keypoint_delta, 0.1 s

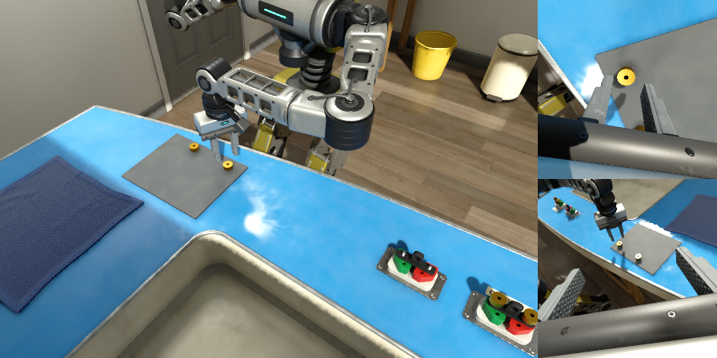R -266 365 1027, 22 44 -87, -97 -2 -25, 110. L -120 624 699, 0 100 0, -90 0 -44, 35. Base. Camera 688, -2 72 70, 100 3 0

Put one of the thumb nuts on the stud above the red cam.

R500500500 L500499500500500500500500500
